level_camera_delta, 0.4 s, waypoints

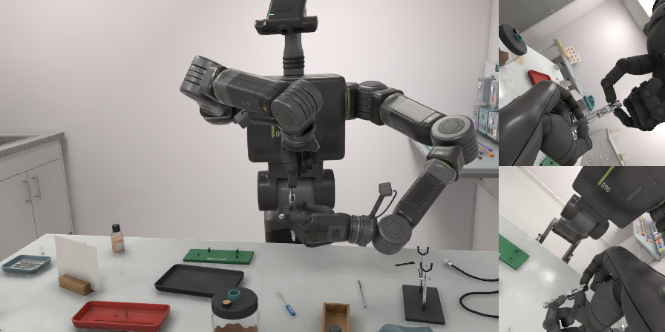R 81 280 933, 1 100 8, 12 -8 99, 3, tips 17 33 106, 19 57 108, 6 43 74, -10 40 66, -22 39 60. L 71 325 939, -70 -21 68, 70 -2 72, 0, tips 18 -36 106, 19 -55 108, 7 -45 62, -11 -43 55, -23 -42 51. Base. Camera 502, -1 24 97, 100 4 0

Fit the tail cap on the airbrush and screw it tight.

R500500498501567500498t501509496i501493496m500500495r500500495l502501495 L499500500500500500500t502481489i505521482m500500499r500500500l501500499
